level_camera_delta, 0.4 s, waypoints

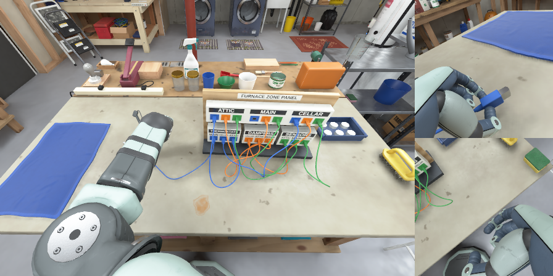R 495 330 101, -78 57 24, 62 72 30, 20, tips 14 17 90, 14 62 92, 5 37 62, -8 34 56. L -373 648 507, -53 81 23, 41 0 91, 4, tips 15 -26 91, 15 -48 92, 6 -38 54, -8 -36 47. Base. Head 31 49. Camera 677, 0 75 66, 100 0 0

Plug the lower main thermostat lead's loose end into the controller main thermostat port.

R500500500500500500499t500500500i500500500m500500499r500500500 L501493500500500500496t501492496i502509495m500500500r500500500 B500500500 E499500
